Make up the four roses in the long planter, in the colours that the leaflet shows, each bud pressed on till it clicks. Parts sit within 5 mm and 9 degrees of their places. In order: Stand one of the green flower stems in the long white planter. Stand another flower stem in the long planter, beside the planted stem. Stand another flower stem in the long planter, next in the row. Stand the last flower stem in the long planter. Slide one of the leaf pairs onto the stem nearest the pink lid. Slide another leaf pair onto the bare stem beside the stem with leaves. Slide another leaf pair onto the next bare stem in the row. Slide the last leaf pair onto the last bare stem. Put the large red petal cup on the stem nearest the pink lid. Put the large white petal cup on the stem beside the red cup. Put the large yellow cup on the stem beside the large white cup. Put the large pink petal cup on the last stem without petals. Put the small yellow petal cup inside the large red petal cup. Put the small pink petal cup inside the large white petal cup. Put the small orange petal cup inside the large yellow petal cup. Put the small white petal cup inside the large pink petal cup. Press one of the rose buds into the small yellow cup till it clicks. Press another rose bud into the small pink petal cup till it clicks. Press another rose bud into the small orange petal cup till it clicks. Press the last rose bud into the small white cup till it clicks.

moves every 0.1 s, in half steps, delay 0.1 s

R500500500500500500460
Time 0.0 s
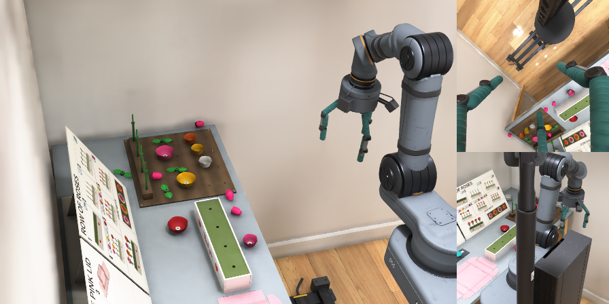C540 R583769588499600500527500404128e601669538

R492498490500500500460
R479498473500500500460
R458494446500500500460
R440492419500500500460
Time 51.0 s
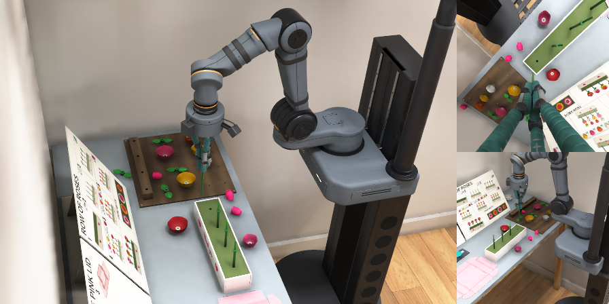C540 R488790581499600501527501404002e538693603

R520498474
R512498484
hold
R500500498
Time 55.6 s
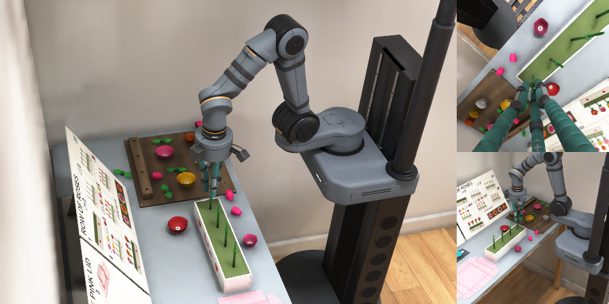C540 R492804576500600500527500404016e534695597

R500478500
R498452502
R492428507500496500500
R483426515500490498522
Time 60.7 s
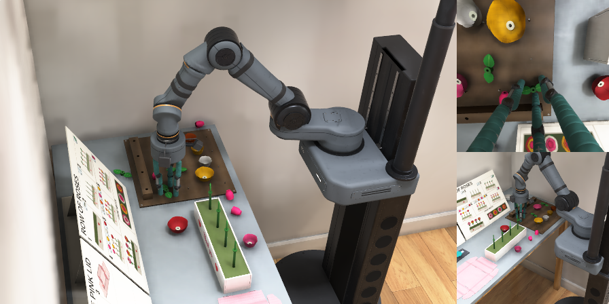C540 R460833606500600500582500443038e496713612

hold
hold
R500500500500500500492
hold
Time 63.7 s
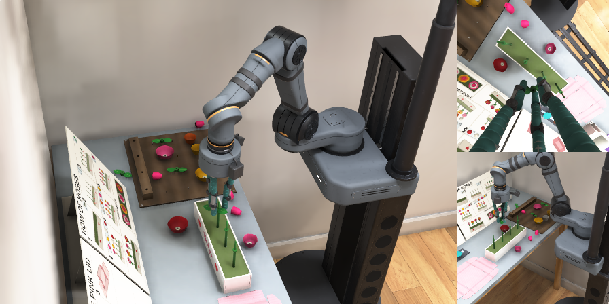C540 R500790540499600500596500528027e534697584

R554496413498468498500
R538500437498476498500
R525504458498482500500
R513510478
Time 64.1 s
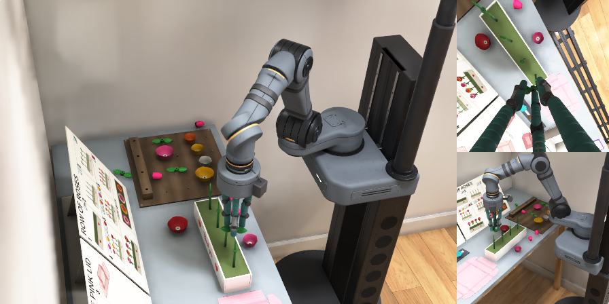C540 R509790525500600500588500547027e536699575

R504514493
R500510498500500500500
hold
R500500500
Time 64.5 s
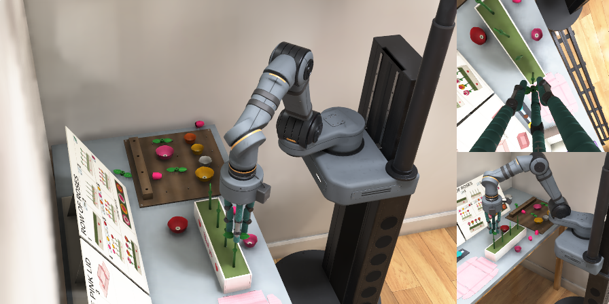C540 R509792525500600500588500547027e536699574

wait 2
R500502502
R499506504
R499510504
R500512502
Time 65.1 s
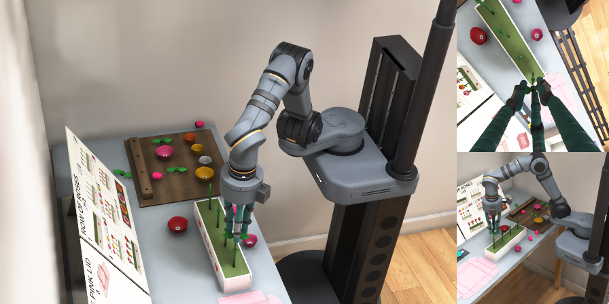C540 R509793525500600500588500547027e536699574

R500512502
R500512502
R502512502
R502512500
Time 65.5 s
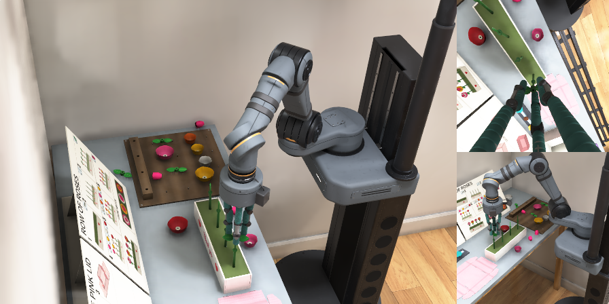C540 R509795526500600500588500547027e535700573

R500510498
R500510498
R500512500
R500512502
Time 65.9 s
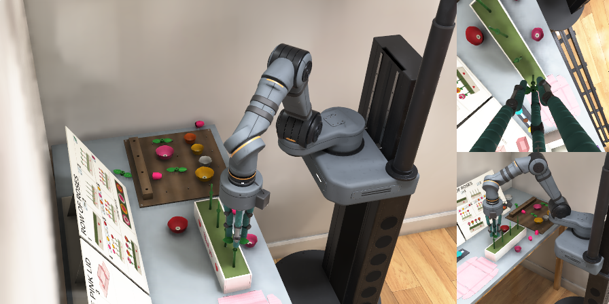C540 R509798525500600500588500547027e535700572

R500510500
R500510500
R500512500
R500512500
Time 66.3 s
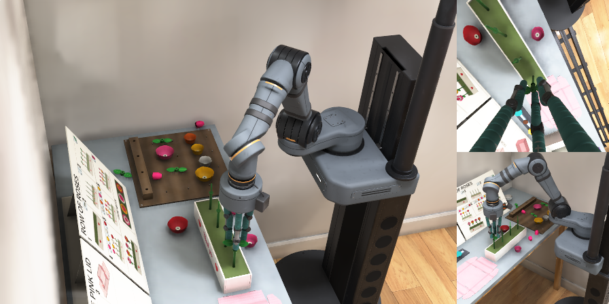C540 R509800526500600500589500547027e535701572

R500512500
R500510500
R500510500
R500512500
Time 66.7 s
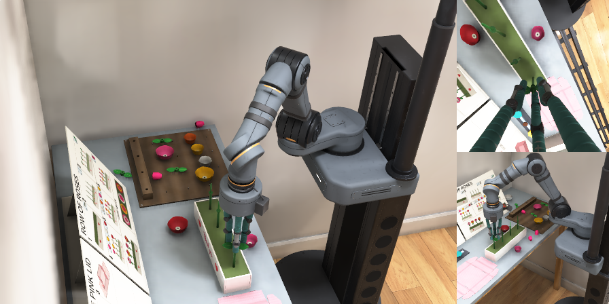C540 R509803526500600500588500547027e534701571

R500510500
hold
hold
R500500500500500500510
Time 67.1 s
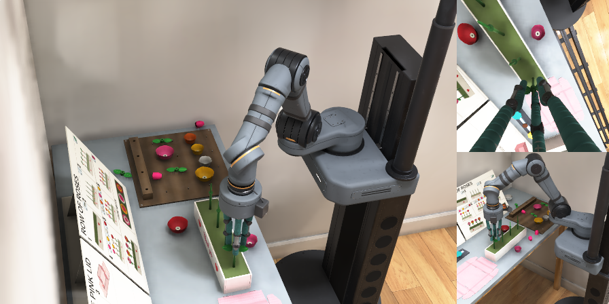C540 R509804526500600500589500547027e534702571

R500500500500500500509
hold
hold
hold
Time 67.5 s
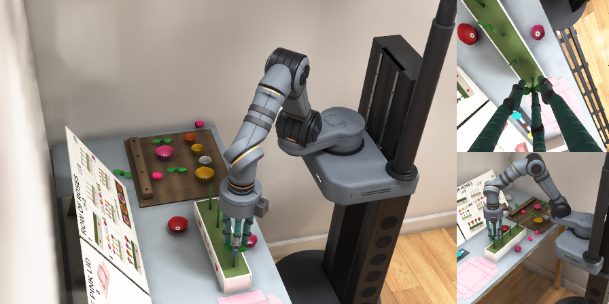C540 R509804526500600500589500547036e534702571

hold
hold
hold
hold
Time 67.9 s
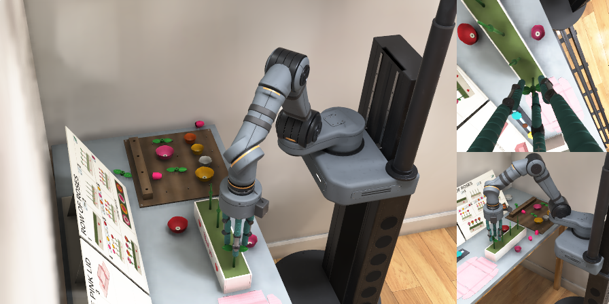C540 R509804526500600500589500547036e534702571

R500478500
R500454500
R500428502
R496414507
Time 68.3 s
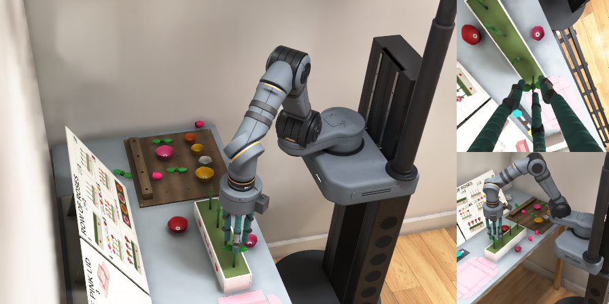C540 R509798526500600500588500547036e536700574

R486414526
R477430550
R464464580
R453496602500498498500
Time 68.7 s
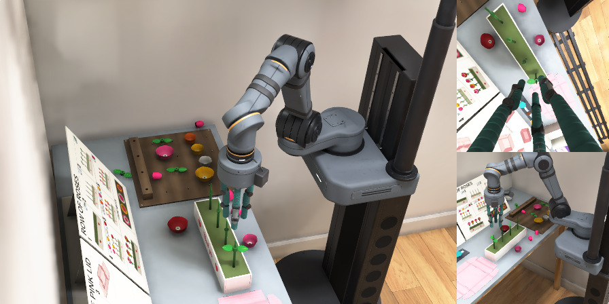C540 R506781533500600499588501547036e537696584

R449520612
R449530612
R452532610502498500500
R452530610502498500503
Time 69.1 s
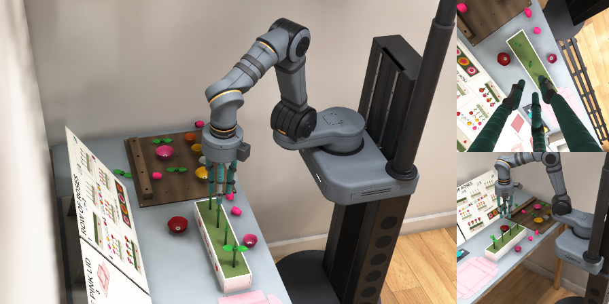C540 R495786557500600499588500548036e534695599

R452530610
R452532610
R452532608502498500500
R450532608
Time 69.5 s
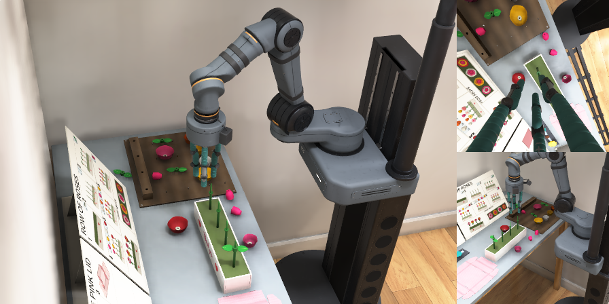C540 R485792580500600499587500549039e529695610

R450532610
R452530610500500500500
R452530610
R452534608
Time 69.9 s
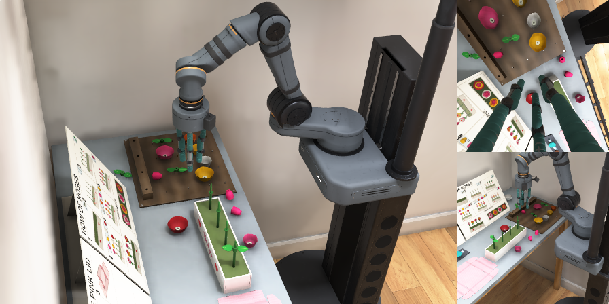C540 R474799604501600499587500550039e521697620

R454544599502498500500
R458554589
R470564565
R483570541
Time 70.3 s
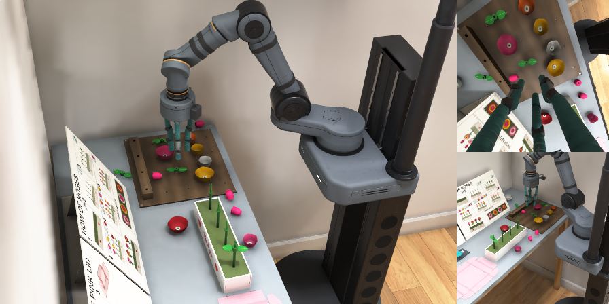C540 R464812626502600500586499550039e510703629

R492562517
R497548505
R498532500
R500520498500500502500
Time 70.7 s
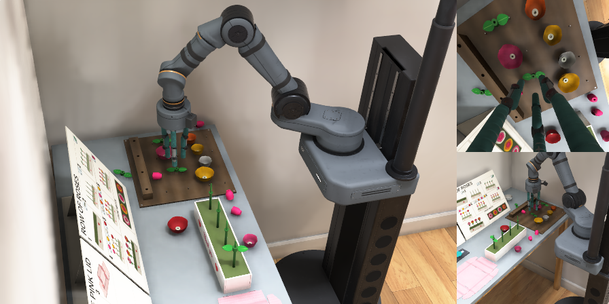C540 R463822629501600500586499550039e503707630

R500510498
hold
hold
hold
hold
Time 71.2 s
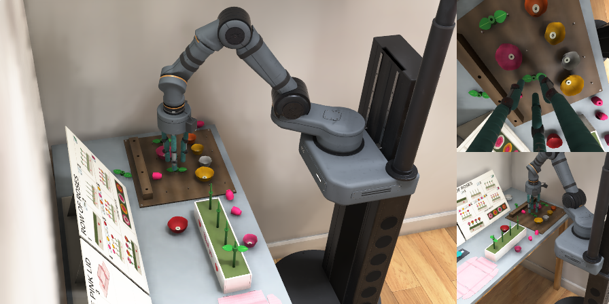C540 R463824629500600500586500550039e503708630

R502502500
R501506504
R500508508500502500500
R502508509
R502508509500502500500
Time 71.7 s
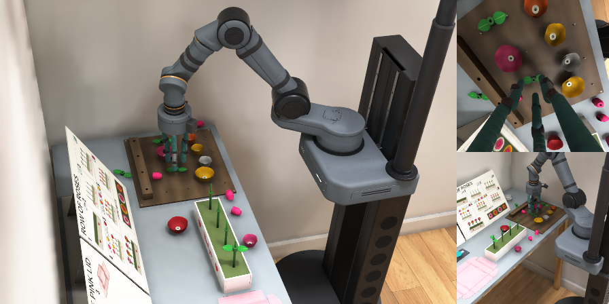C540 R463825630500600500587500549039e502708631

R502508509500502500500
R502508509500504500500
R503508507
R501510506
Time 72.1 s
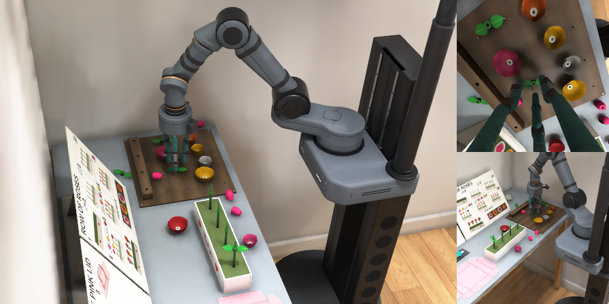C540 R463827631500600500588500548039e502709632

R501510504
R502512502
R500512500
R500512500
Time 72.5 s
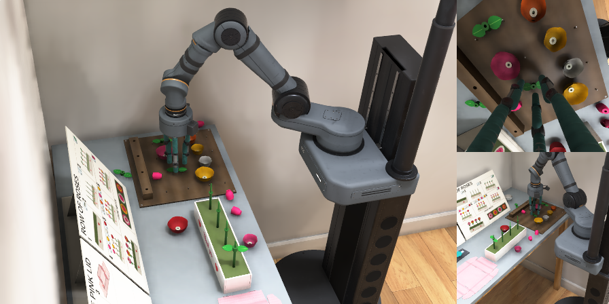C540 R464830632500600500588500548039e500710633

R500510500
R500510500
R500512500
R500512498
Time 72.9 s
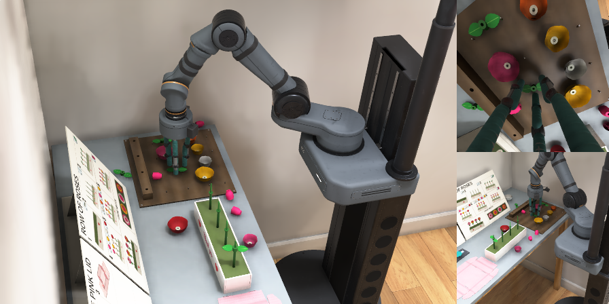C540 R464832632500600500588500548039e499711633

R500512498
R500500500
hold
R498500500
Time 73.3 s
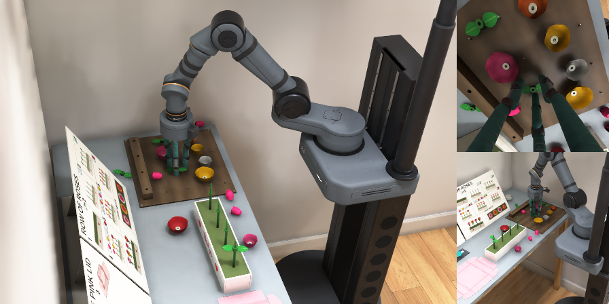C540 R464833632500600500588500548039e498712633

hold
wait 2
R500500500500500500484
hold
hold
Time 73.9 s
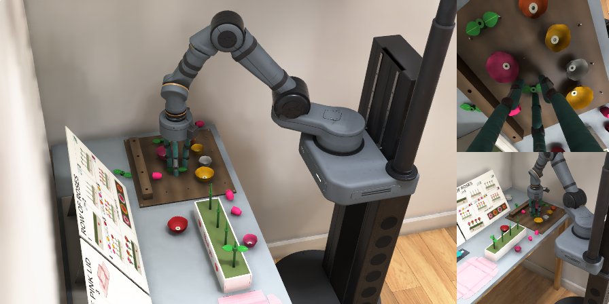C540 R464833632500600500588500548037e498712633

hold
hold
hold
R498500500500500500493
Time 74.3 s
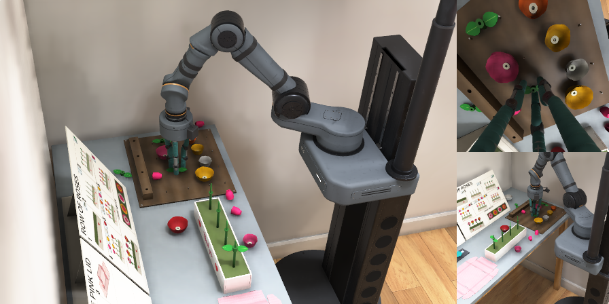C540 R464833632500600500588500548028e498712633

hold
R500500500
hold
hold
hold
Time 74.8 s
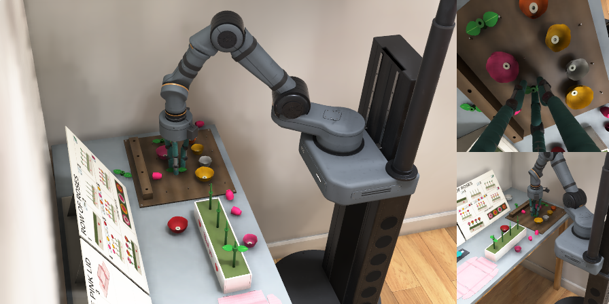C540 R464833632500600500588500548027e498712633

hold
R500476500
R500450500
R502424500
R502408498
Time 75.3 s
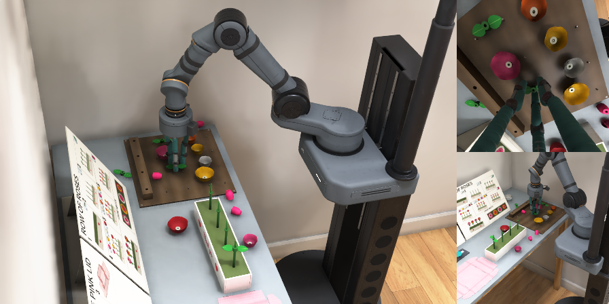C540 R464823632500600500588500548027e504707633

R504400489
R509404477
R520412455502502500500
R531424431
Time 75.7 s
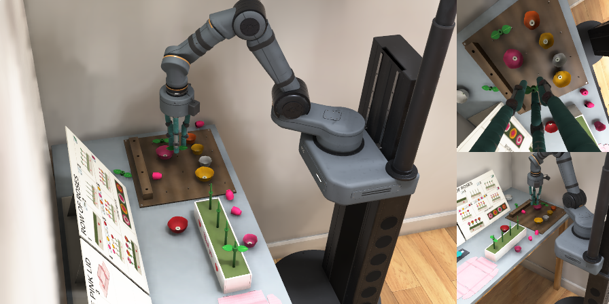C540 R465805629499600500588501547027e517699630

R543446407502500500500
R550468390502498502500
R554482383
R554488381500500502500
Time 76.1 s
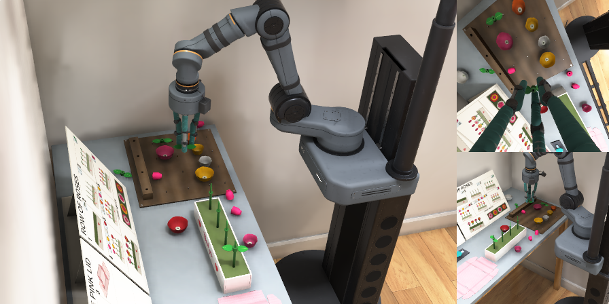C540 R474794608496600501588503548027e529695620

R555492379500500502500
R555492379500500502500
R554492381500500502500
R552492382499500504500
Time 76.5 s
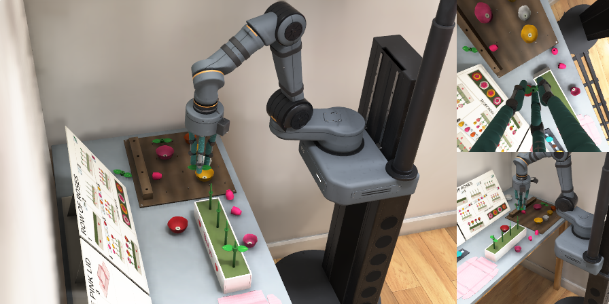C540 R488792579494600502588504547027e536694609

R554492383499500504500
R554490383499500504500
R551492388
R544494399500500502500
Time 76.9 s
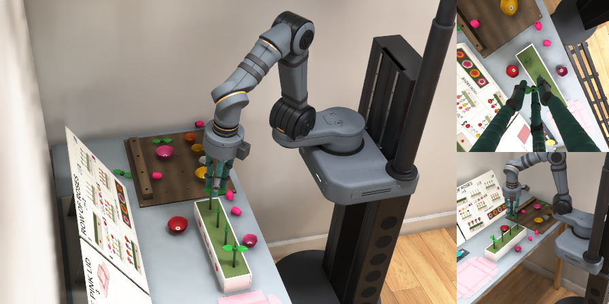C540 R498790557491600502588507547027e539694595

R533500423500500502500
R524504448500500502500
R512510474
R504514491
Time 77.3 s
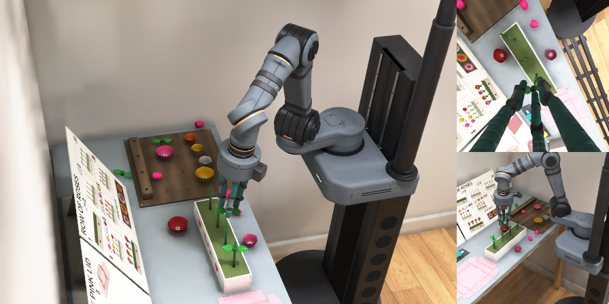C540 R505790542490599503588507547027e540695586

hold
R500504500
hold
hold
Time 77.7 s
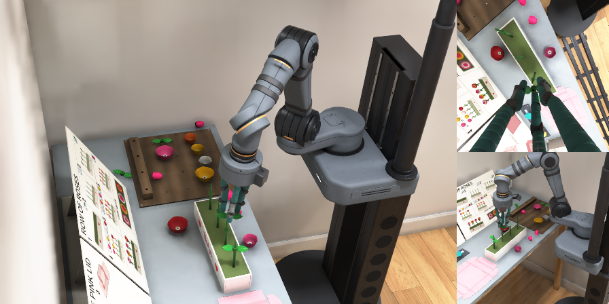C540 R505792542490599503588508547027e540695586

hold
R498502502
R497504503
R497508505
R497510505
R497510503
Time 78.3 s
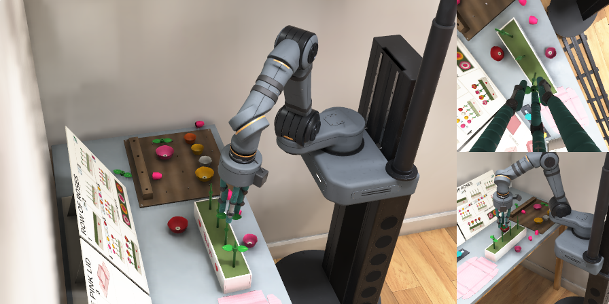C540 R504793543490599503588507547027e539695586

R497508503
R498510502
R498510500
R500510500
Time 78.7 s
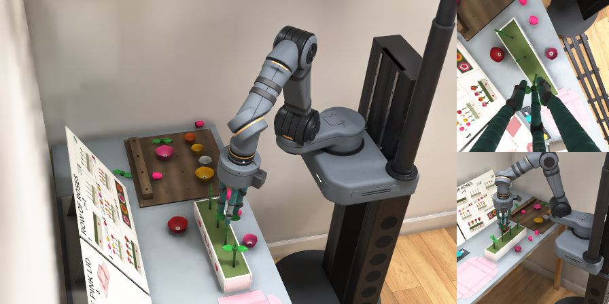C540 R504795543490599503588507547027e539696586

R502510500
R500512500
R500510500
R500510500
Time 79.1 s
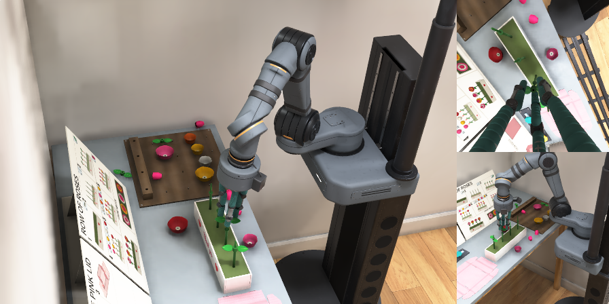C540 R504798543490599503588507547027e538696585

R500510500
R500510500
R500510500
R500512500
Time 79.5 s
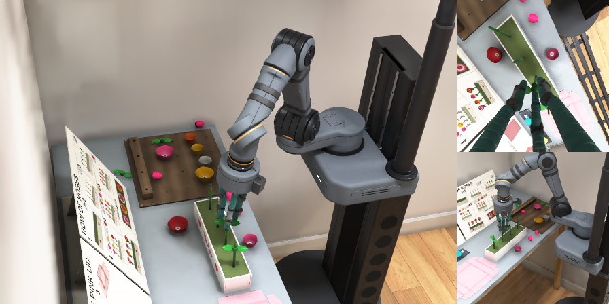C540 R504800543490599503588508547027e537696584

R502512500
R500510500
R500510500
R500510500
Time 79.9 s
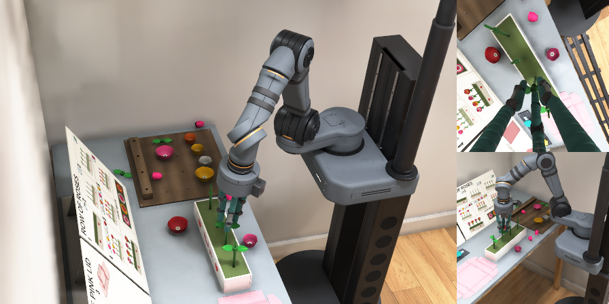C540 R504802543490599503588507547027e537697583

R500510500
R500508500
hold
hold
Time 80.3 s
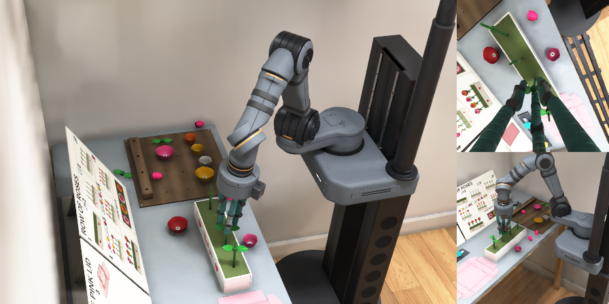C540 R504804543490599503588507547027e536697582

hold
R500500500500500500510
R500500500500500500508
hold
hold
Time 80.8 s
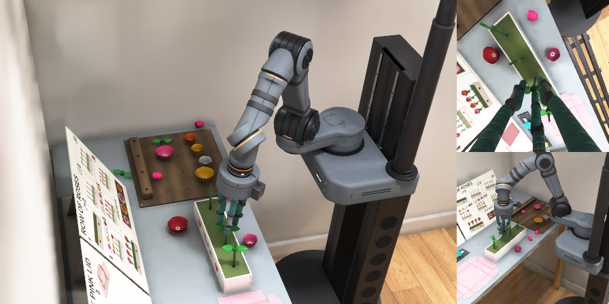C540 R504804543490599503588508547035e536697582

hold
hold
hold
hold
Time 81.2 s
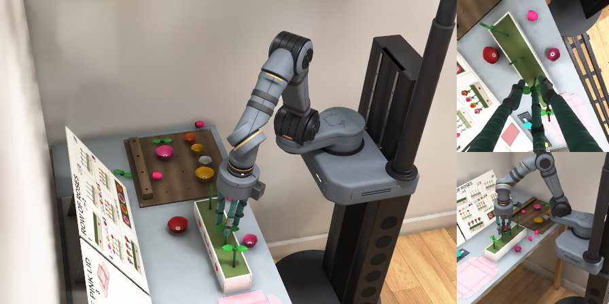C540 R504804543490599503588508547035e536697582

hold
hold
R500478500
R500452502
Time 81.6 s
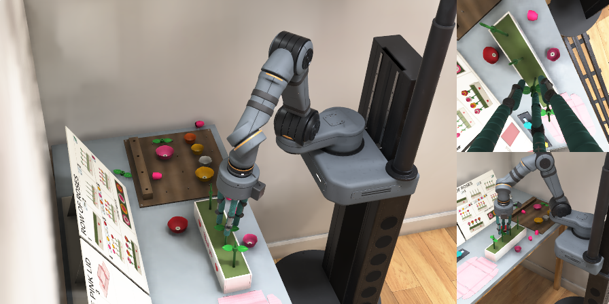C540 R504803543490599503588508547035e537697583

R497426505500504500500
R488418516500510500483
R461448541498524500500
R433490565498540498500
